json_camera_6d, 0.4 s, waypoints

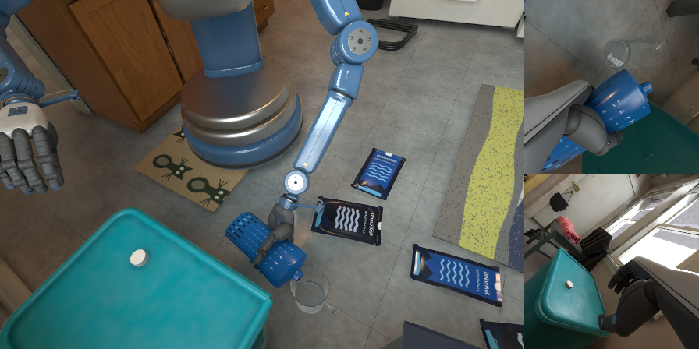R -480 13 630, 23 96 19, 45 7 -89, 65, tips 22 23 176, 30 109 178, 5 109 178, -18 110 172, -39 113 155. L -4 273 843, -66 64 -39, -24 -67 -70, 28, tips 23 -42 176, 30 -92 178, 6 -90 178, -18 -91 172, -39 -94 155. Camera 1009, -14 -61 -78
{"right": {"position": [-0.480, 0.013, 0.630], "rotation": [0.862, -0.287, 0.417, 0.452, 0.068, -0.889], "gripper": 0.065, "thumb": [0.022, 0.023, 0.176], "index": [0.030, 0.109, 0.178], "middle": [0.005, 0.109, 0.178], "ring": [-0.018, 0.110, 0.172], "little": [-0.039, 0.113, 0.155]}, "left": {"position": [-0.004, 0.273, 0.843], "rotation": [0.714, 0.369, -0.595, -0.239, -0.670, -0.702], "gripper": 0.028, "thumb": [0.023, -0.042, 0.176], "index": [0.030, -0.092, 0.178], "middle": [0.006, -0.090, 0.178], "ring": [-0.018, -0.091, 0.172], "little": [-0.039, -0.094, 0.155]}}

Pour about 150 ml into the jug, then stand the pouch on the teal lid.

{"right": {"position": [-0.480, 0.013, 0.630], "rotation": [0.863, -0.287, 0.417, 0.452, 0.068, -0.889], "gripper": 0.065, "thumb": [0.022, 0.023, 0.176], "index": [0.030, 0.110, 0.178], "middle": [0.005, 0.109, 0.178], "ring": [-0.018, 0.110, 0.172], "little": [-0.039, 0.113, 0.155]}, "left": {"position": [-0.004, 0.273, 0.843], "rotation": [0.715, 0.372, -0.592, -0.238, -0.667, -0.706], "gripper": 0.013, "thumb": [0.026, -0.081, 0.162], "index": [0.029, -0.067, 0.170], "middle": [0.006, -0.079, 0.173], "ring": [-0.018, -0.088, 0.171], "little": [-0.039, -0.093, 0.155]}}
